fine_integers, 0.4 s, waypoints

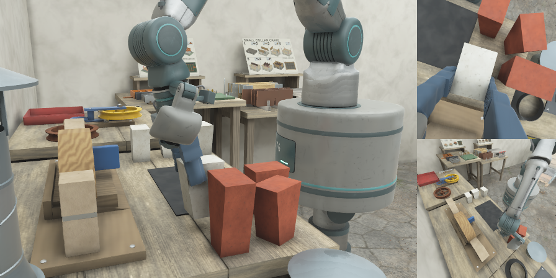R 465 335 117, -26 -4 -97, -22 98 1, 56. Base. Camera 558 984 346, -17 -96 -23, -98 18 0
46470,33484,11681,3143,-28622,232,5644,0,0,0

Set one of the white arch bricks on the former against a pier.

50361,27550,21515,7109,-28179,-4452,4699,-2,1,0
